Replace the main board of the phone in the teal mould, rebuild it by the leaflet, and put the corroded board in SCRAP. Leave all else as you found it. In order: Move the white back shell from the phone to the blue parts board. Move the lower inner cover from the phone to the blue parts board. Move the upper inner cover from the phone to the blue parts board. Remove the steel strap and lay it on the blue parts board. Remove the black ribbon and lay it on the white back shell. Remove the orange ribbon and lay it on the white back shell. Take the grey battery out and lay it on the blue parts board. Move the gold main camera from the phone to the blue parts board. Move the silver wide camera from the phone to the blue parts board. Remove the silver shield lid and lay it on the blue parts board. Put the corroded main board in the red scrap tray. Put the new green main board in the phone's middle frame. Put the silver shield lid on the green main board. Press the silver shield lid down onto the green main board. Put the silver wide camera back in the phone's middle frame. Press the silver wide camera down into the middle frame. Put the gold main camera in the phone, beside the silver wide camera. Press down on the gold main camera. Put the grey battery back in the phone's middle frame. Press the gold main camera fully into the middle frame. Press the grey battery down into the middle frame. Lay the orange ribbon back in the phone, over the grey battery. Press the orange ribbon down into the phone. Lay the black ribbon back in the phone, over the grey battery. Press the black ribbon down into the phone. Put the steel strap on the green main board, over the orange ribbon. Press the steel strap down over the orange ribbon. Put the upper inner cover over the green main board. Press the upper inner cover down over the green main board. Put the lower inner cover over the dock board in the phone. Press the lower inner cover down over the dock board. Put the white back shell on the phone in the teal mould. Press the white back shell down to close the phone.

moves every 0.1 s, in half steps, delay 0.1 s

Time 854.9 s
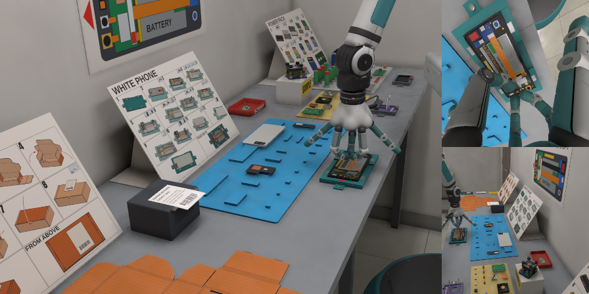C523 R575636531500600500468500405014t500485632i612464630m509512632r491512633l387463629e622486552

R503528503
R503518503
R502510501
R502506501
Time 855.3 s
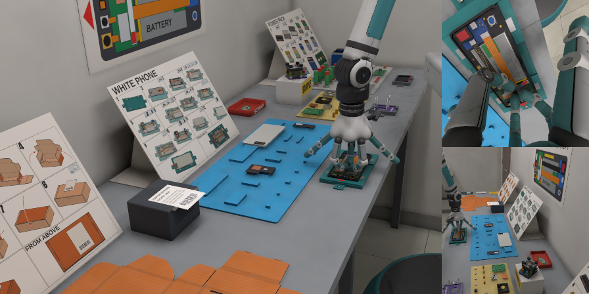C523 R575643531501600499470500405014t500485632i612464630m509512632r491512633l387463629e617489550

hold
hold
hold
Rt500503500i501500499m498498500r502497500
Rt500505500m497496500r503496500
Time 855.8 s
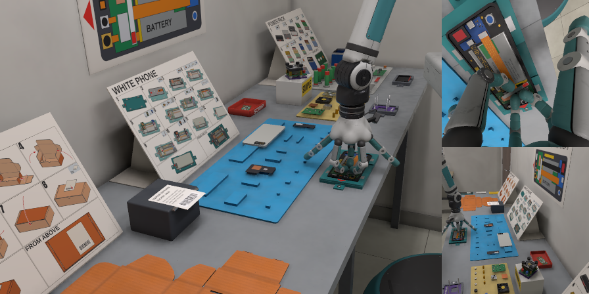C523 R575644531501600499470499405014t500485632i612464630m509512632r491512633l387463629e617490550

Rr503496500
Rt500505500m497496500r503496500
Rt500505500i502499498m500501500r504496500
Rt500505500r501500499
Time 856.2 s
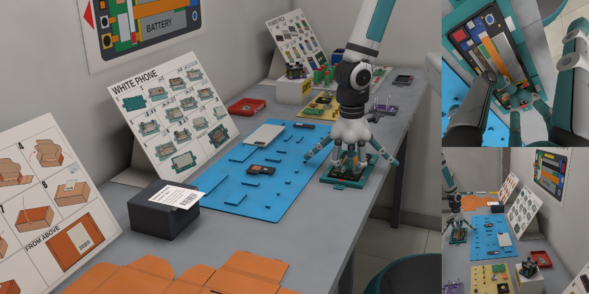C523 R575644531501600499470499405004t500491632i611464631m507508633r493508633l387463629e617490550

Rt500500499m498499498r502499498
Rt500500498i499500501m497497498r502498497l503501503
Rt500501498i497501503m497496498r503496498l504501504
R502496501i496501503r503497499l505502504
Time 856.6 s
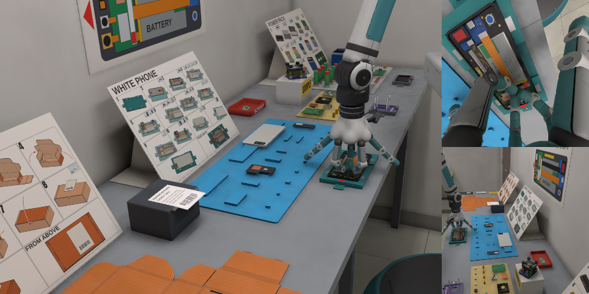C523 R575644531501600499470499405003t500492632i611464631m507509633r494507633l388464630e617490550

Ri496501503
R501496502r502498498l503501502
R501494502i496502503l505502504
Ri495502504
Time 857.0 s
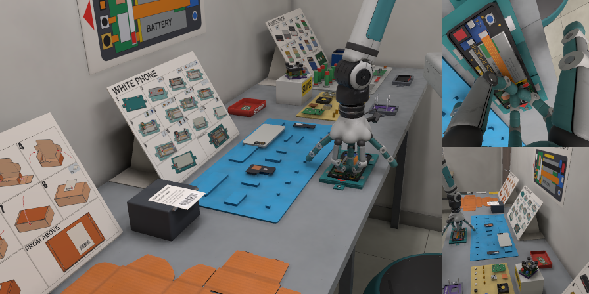C523 R575643531501600499470499405002t500492633i607465634m507508633r494507633l393466634e617490550

R501492502l504501503
R502488501
R502480501
R502474501
